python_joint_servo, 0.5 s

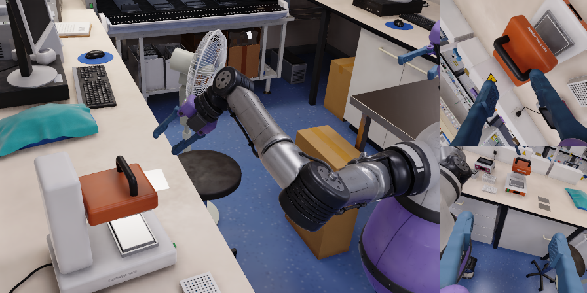R joints 74 29 -18 124 -68 82 6, 307 -66 450, -3 93 -38, 100 4 0, 100. L joints 54 129 -36 114 -98 80 -29, 277 678 368, 32 63 -71, -33 -63 -70, 44. Torso joints 274. Camera -616 924 933, 78 -33 -53, -37 -93 3
right.servo_j([1.288, 0.499, -0.316, 2.159, -1.194, 1.434, 0.106])
right.gripper.move(0.100)
left.servo_j([0.940, 2.249, -0.621, 1.987, -1.719, 1.395, -0.508])
left.gripper.move(0.044)
torso.move(0.274)

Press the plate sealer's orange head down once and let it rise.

right.servo_j([1.287, 0.500, -0.315, 2.160, -1.193, 1.434, 0.106])
left.servo_j([0.977, 2.178, -0.769, 1.883, -1.827, 1.282, -0.145])
